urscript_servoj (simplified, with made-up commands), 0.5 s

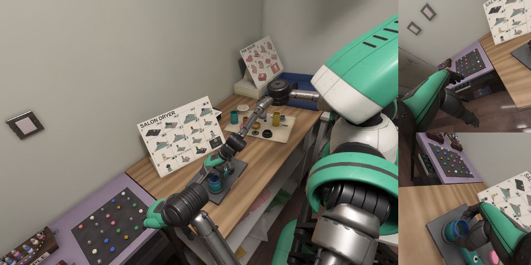R joints 99 15 -100 98 51 -65 72, 514 100 86, -1 0 -100, 93 37 -1, 41, tips 16 18 124, 24 73 126, 6 74 125, -10 43 56, -22 42 51. L joints 21 61 29 118 67 -101 12, 445 429 278, 0 0 -100, -100 0 0, 96, tips 15 12 123, 21 -106 124, 4 -106 125, -13 -107 122, -28 -104 102. Torso joints 187. Base. Camera 164 602 799, 49 -64 -59, -84 -52 -15
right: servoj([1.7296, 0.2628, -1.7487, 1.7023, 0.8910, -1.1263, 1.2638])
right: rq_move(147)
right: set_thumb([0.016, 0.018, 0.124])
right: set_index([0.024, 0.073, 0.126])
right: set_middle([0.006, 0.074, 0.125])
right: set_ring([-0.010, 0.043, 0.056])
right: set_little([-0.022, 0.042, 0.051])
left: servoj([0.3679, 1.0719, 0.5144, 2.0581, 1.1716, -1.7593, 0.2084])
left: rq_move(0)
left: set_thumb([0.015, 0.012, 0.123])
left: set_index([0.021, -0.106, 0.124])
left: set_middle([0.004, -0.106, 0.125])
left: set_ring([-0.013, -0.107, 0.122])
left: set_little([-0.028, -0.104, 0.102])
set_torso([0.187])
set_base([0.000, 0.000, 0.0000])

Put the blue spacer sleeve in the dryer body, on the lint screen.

right: servoj([1.7255, 0.2610, -1.7502, 1.6981, 0.8869, -1.1236, 1.2637])
right: rq_move(145)
right: set_thumb([0.016, 0.017, 0.125])
right: set_index([0.024, 0.075, 0.126])
right: set_middle([0.006, 0.075, 0.125])
right: set_ring([-0.011, 0.042, 0.056])
right: set_little([-0.021, 0.041, 0.052])
set_base([0.000, 0.000, 0.0002])
